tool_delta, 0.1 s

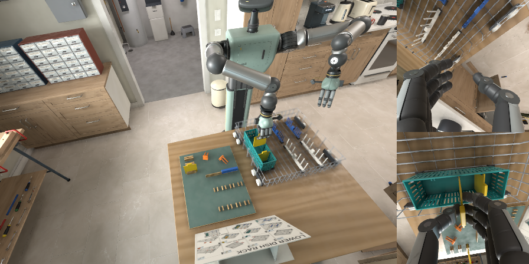R 290 819 665, -2 99 -13, 23 -12 -97, 0, tips 0 -10 145, 23 7 146, 0 6 146, -23 6 147. L 659 713 793, 2 96 -28, 60 21 77, 35, tips 0 27 145, 23 -26 146, 0 -26 146, -23 -26 147. Base. Camera 1014, -7 75 66, 100 10 0

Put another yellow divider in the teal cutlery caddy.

R501499509t500509496i500497498m500493497r500495497 L500500500500500500501t500500500i500500500m500500500r500500500 B500500500
